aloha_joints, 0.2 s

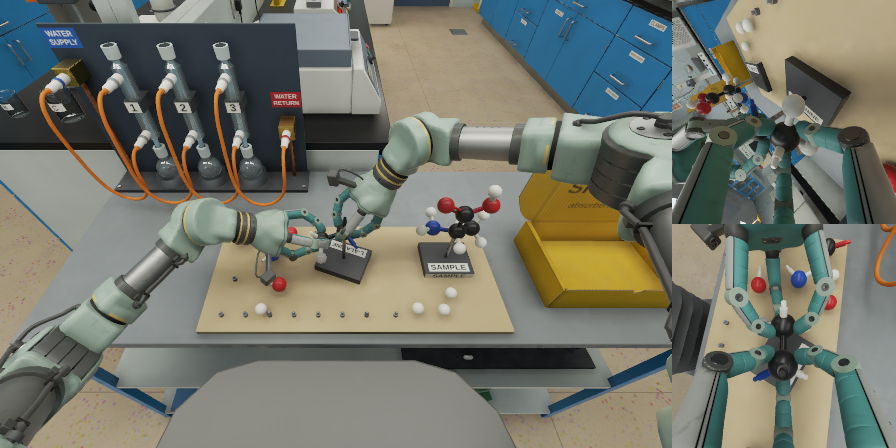R joints 90 25 -107 85 -81 61 -127, 532 -14 886, -8 49 -87, 92 -29 -25, 28, tips 0 -21 144, 14 13 144, -23 12 145. L joints 35 32 -40 100 -116 64 129, 524 33 867, 24 -84 -49, -23 44 -87, 26, tips 0 22 144, 19 -8 144, -17 -10 144. Torso joints 353. Base. Head 0 48. Camera 105 0 1386, 66 0 -75, 0 -100 0
[0.611, 0.559, -0.703, 1.748, -2.019, 1.126, 2.245, 0.18, 0.000, 0.022, 0.144, 0.019, -0.008, 0.144, -0.017, -0.010, 0.144, 1.578, 0.438, -1.862, 1.480, -1.411, 1.058, -2.221, 0.19, 0.000, -0.021, 0.144, 0.014, 0.013, 0.144, -0.023, 0.012, 0.145, 0.353, 0.000, 0.000, 0.000, 0.001, 0.839]

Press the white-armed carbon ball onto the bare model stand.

[0.595, 0.562, -0.695, 1.748, -1.997, 1.115, 2.223, 0.08, 0.000, -0.010, 0.125, -0.020, 0.012, 0.112, 0.019, 0.013, 0.113, 1.573, 0.446, -1.855, 1.484, -1.399, 1.060, -2.235, 0.09, 0.000, 0.011, 0.124, -0.019, -0.011, 0.113, 0.019, -0.011, 0.112, 0.353, 0.000, 0.000, 0.000, 0.002, 0.839]
